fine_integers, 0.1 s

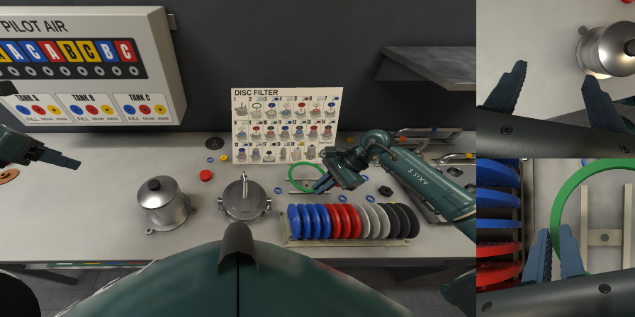R 423 -260 80, -9 45 -89, 98 21 1, 10. L 379 398 270, 38 -17 -91, -42 -91 0, 61. Base. Head 0 47. Camera 109 0 561, 68 0 -73, 0 -100 0
42338,-25953,8007,-17291,-21329,-4265,1001,37944,39784,27027,29124,-6478,6386,6056,0,0,0,-5,8178

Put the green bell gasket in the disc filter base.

41643,-23457,13305,-17252,-21303,-4271,0,37936,39797,27026,29122,-6478,6388,6056,-13,-3,0,-12,8170
